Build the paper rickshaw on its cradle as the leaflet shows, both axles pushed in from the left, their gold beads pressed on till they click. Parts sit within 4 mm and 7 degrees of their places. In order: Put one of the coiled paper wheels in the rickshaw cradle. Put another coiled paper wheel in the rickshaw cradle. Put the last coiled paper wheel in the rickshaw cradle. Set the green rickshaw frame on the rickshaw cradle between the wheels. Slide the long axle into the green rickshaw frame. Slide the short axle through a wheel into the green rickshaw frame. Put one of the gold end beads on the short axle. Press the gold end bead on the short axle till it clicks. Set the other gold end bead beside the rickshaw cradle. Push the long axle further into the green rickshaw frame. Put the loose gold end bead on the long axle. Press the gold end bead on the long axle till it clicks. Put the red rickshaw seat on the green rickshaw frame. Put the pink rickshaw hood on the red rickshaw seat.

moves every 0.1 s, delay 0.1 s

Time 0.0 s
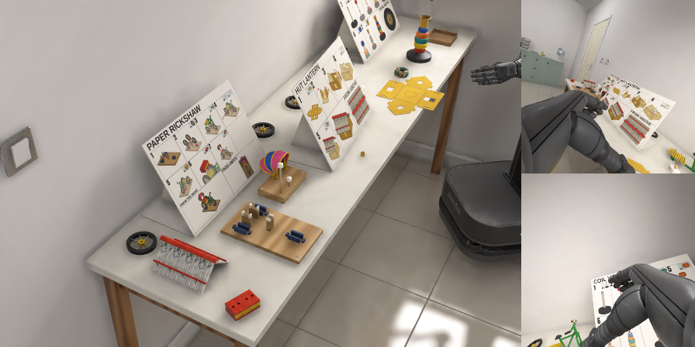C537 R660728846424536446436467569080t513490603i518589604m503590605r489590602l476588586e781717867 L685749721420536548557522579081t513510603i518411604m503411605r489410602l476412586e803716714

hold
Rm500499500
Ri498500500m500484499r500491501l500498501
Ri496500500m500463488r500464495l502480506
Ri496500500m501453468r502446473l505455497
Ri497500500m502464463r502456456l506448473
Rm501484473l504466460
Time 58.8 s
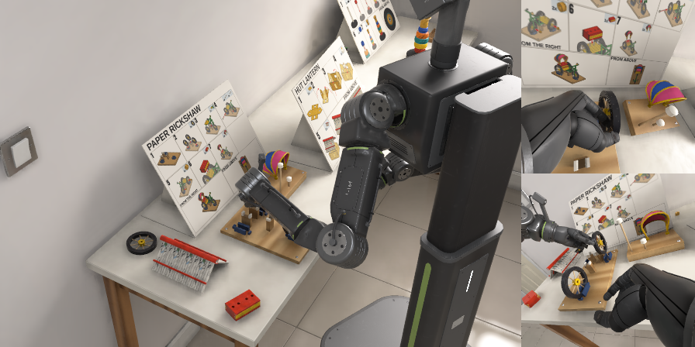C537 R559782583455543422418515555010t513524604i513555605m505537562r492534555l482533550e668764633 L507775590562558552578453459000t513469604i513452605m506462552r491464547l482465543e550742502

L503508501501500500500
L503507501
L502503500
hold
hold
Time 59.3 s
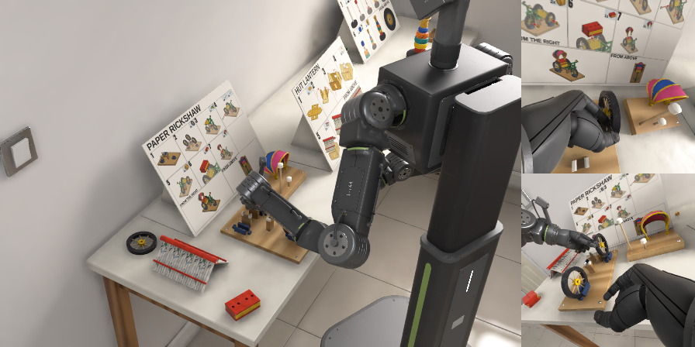C537 R559782583455543422418515555010t513524604i513555605m505537562r492534555l482533550e668764633 L508778590562557553578453459000t513469604i513452605m506462552r491464547l482465543e551743502

L501501500
L501502500
L501503500
L501503500
L501504500
L501504500
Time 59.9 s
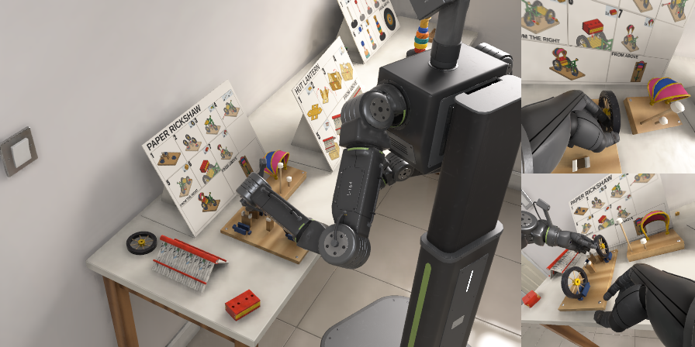C537 R559782583455543422418515555010t513524604i513555605m505537562r492534555l482533550e668764633 L508779590563557553578453458000t513469604i513452605m506462552r491464547l482465543e551743502

hold
hold
hold
L500502501
L500505501
L501507500
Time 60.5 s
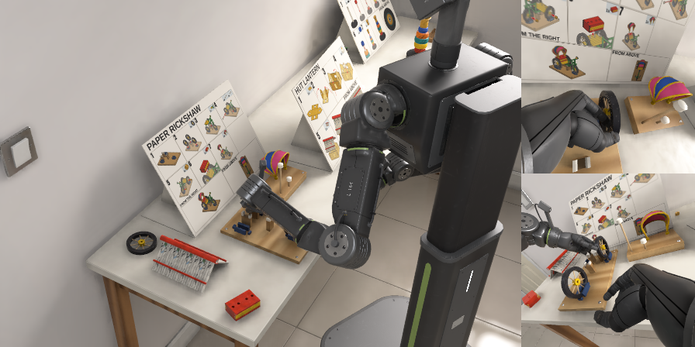C537 R559782583455543422418515555010t513524604i513555605m505537562r492534555l482533550e668764633 L508780590563557553578453459000t513469604i513452605m506462552r491464547l482465543e551743503

L501506500
L501504500
hold
hold
Lt502487495
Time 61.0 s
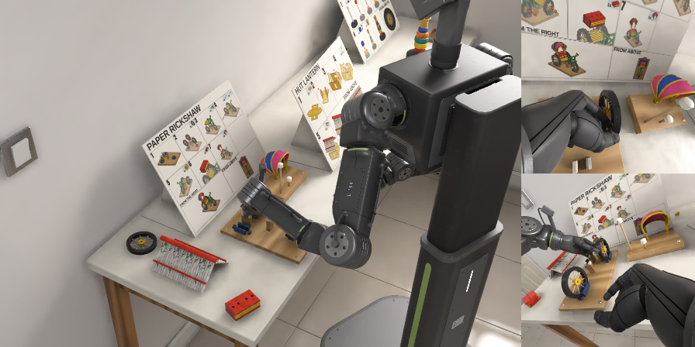C537 R559782583455543422418515555010t513524604i513555605m505537562r492534555l482533550e668764633 L508783590562557553578453458000t513470604i513452605m506462552r491464547l482465543e551744503

hold
Lt502490497i502509497
Lt500496499i500503499
L501501500t499500500i500499500
Lt499501500i499498500
Lt500501500i500498500
Lt500502500i499498500
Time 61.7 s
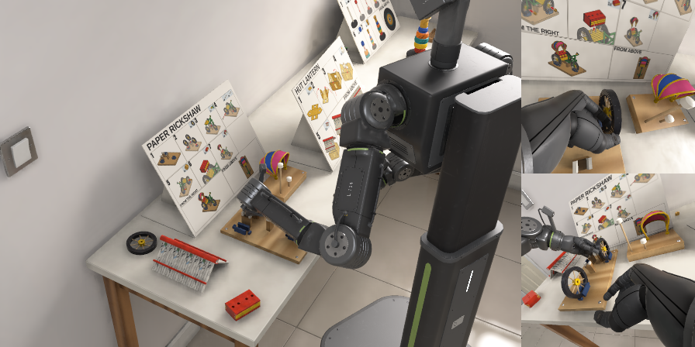C537 R559782583455543422418515555010t513524604i513555605m505537562r492534555l482533550e668764633 L508783590563557553578453459003t512472605i513450605m506462552r491464547l482465543e552744503

L500499500t500505500i499495500m500500501r500500501l500501501
L496495497m500500502r500501504l500501503
L492490493m500501504r500501503
L490489492m500501507r500501505l501501505
L491490492i500499500m500501504r500501504
L495493495r500501504
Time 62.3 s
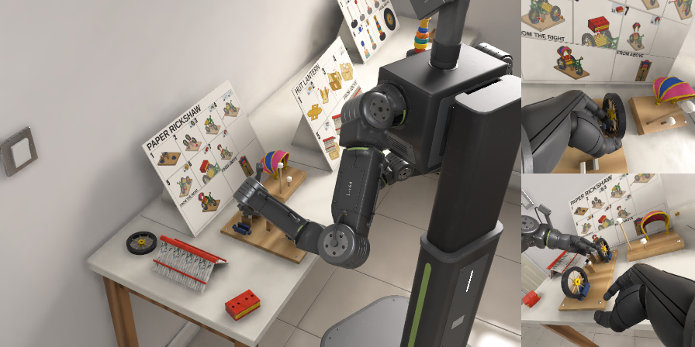C537 R559782583455543422418515555010t513524604i513555605m505537562r492534555l482533550e668764633 L505780587562557553578453459010t512477605i513445605m506463558r492466552l482467547e550742502

Lm500500502r500500502
Ll500500501
Lr500500501
Lm500500502
L500499503500501500500
L496495514499505503500
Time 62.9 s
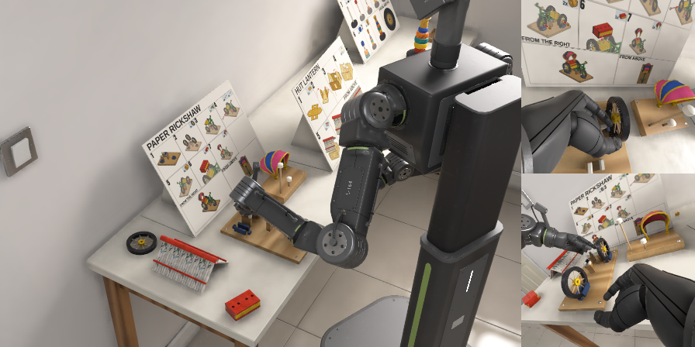C537 R559782583455543422418515555010t513524604i513555605m505537562r492534555l482533550e668764633 L504779586563557553578453458010t512477605i513445605m506463561r492466555l482467550e549742502

L491490528499510506500
L486485543499514509500
L483483551499517510500
L482478558501519511500i500497501e444499541
L503500503499501501500t500499500 B500500500
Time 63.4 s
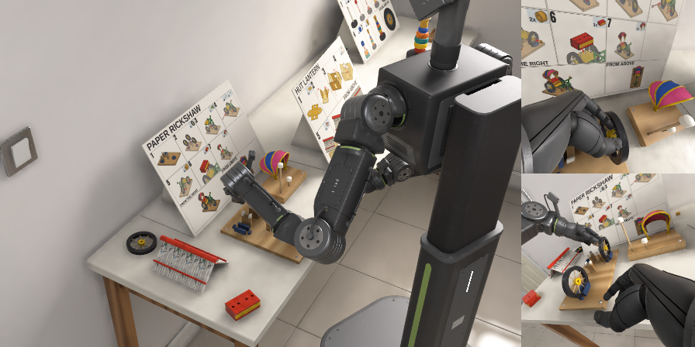C537 R559782582455543422418515555010t513524604i513555605m505537562r492534555l482533550e668764633 L499777594565563543575457450008t512477605i513449604m506463562r492466555l482467550e537742507

hold
L502501503499501500500i499495501
Li499494502
hold
Li499492502
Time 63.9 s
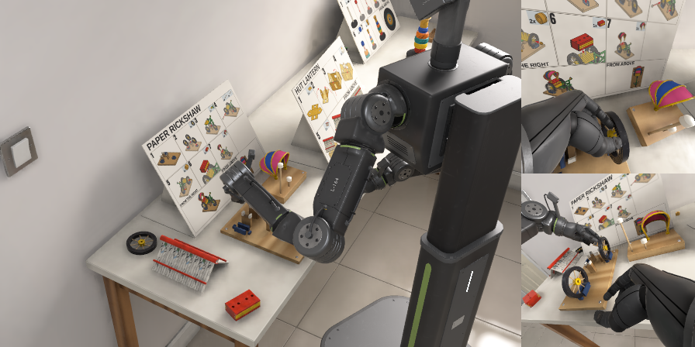C537 R559782583455543422418515555010t513524604i513555605m505537562r492534555l482533550e668764633 L499777594565564541575456450007t512476605i513449605m506463562r492466555l482467550e537742506

L502500502
L502500501i499491502
L502500500i499491502
L501500499i499491501
Li499492501
L499498498t500501500i500494500
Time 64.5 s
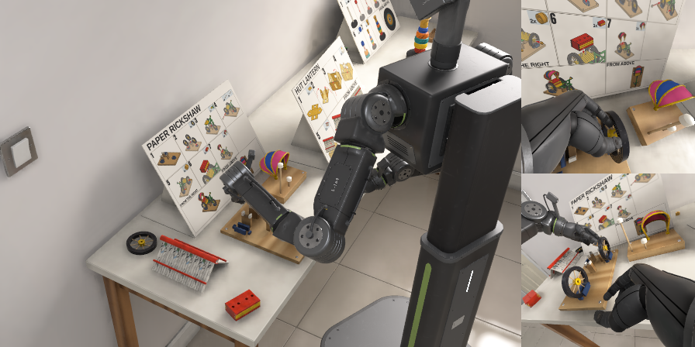C537 R559782583455543422418515555010t513524604i513555605m505537562r492534555l482533550e668764633 L500777594565564541575456450011t512476605i512443606m506463562r492466555l482467550e537741506

L497495494
L496490492i500498500
L496483495501502502500i500503499e491486491
L495479503502505505500i500505499e483482493
L492481513503510509500i500505499
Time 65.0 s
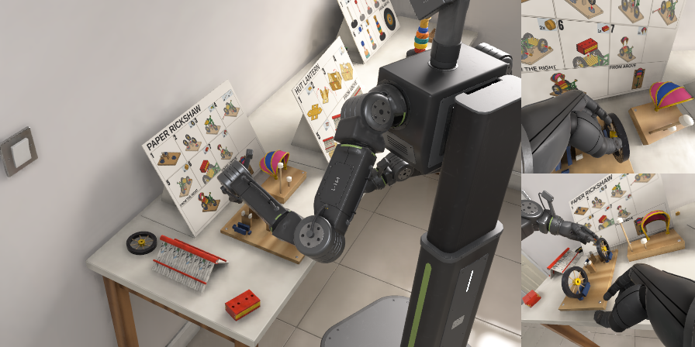C537 R559782583455543422418515555010t513524604i513555605m505537562r492534555l482533550e668764633 L498774592565564541575457449013t512477605i512439606m506463562r492466555l482467550e536739504

L491486520504514512500
L492490524504516513500
L496492526505517513500i500501500
L502493527505517514500
L506493527505517514500
